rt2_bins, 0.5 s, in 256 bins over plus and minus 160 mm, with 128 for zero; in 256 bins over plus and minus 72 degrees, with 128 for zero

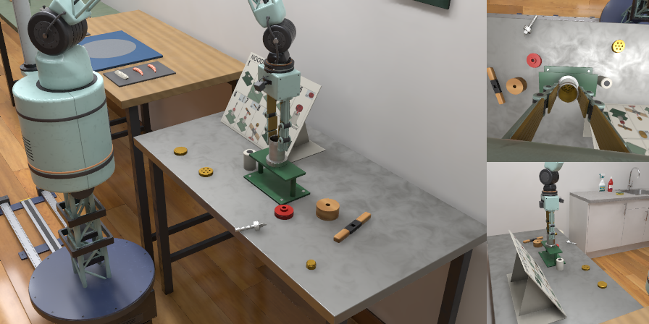R 501 -538 172, 0 0 -100, 10 100 0, 51. Camera -495 -1828 1030, 48 72 -50, 83 -56 -1

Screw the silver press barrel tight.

0 128 128 128 128 128 50 202
